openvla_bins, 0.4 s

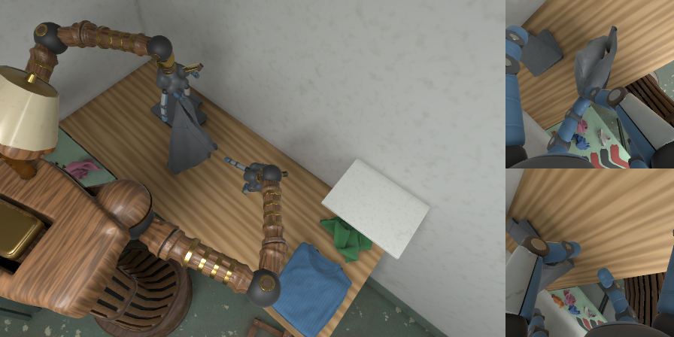R -6 49 1549, -26 8 96, -57 79 -22, 44, tips 0 -32 179, 146 0 157, -1 32 179, -143 0 160. L -292 -294 1407, 5 37 93, 86 45 -23, 0, tips 0 3 178, 116 0 177, -3 -15 176, -116 0 177. Base. Camera 2520, 6 -49 -87

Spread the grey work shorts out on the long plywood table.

130 115 105 128 128 128 58 128 128 128 128 128 128 128 128 128 128 128 128 130 115 105 128 128 128 0 128 128 128 128 128 128 128 128 128 128 128 128 128 128 128
